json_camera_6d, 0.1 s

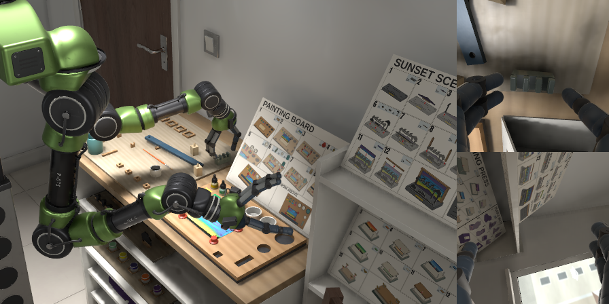R 120 123 1408, 97 -14 -21, -23 -85 -48, 126, tips 0 -75 146, 12 74 147, -12 74 147. L -17 -6 2115, -3 86 50, 81 -28 52, 67, tips 0 43 145, 12 -41 146, -12 -42 146. Base. Camera 1952, 1 -86 -51
{"right": {"position": [0.120, 0.123, 1.408], "rotation": [0.108, -0.507, 0.855, -0.228, -0.850, -0.475], "gripper": 0.126, "thumb": [0.000, -0.075, 0.146], "index": [0.012, 0.074, 0.147], "middle": [-0.012, 0.074, 0.147]}, "left": {"position": [-0.017, -0.006, 2.115], "rotation": [-0.592, -0.420, 0.688, 0.806, -0.276, 0.524], "gripper": 0.067, "thumb": [0.000, 0.043, 0.145], "index": [0.012, -0.041, 0.146], "middle": [-0.012, -0.042, 0.146]}, "base": [0.000, 0.000, 0.000]}

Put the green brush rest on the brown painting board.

{"right": {"position": [0.120, 0.123, 1.408], "rotation": [0.108, -0.507, 0.855, -0.227, -0.850, -0.476], "gripper": 0.126, "thumb": [0.000, -0.075, 0.146], "index": [0.012, 0.074, 0.147], "middle": [-0.012, 0.074, 0.147]}, "left": {"position": [-0.019, 0.009, 2.125], "rotation": [-0.586, -0.421, 0.692, 0.810, -0.267, 0.523], "gripper": 0.057, "thumb": [0.000, 0.038, 0.145], "index": [0.012, -0.037, 0.146], "middle": [-0.012, -0.037, 0.146]}, "base": [0.000, 0.000, 0.000]}
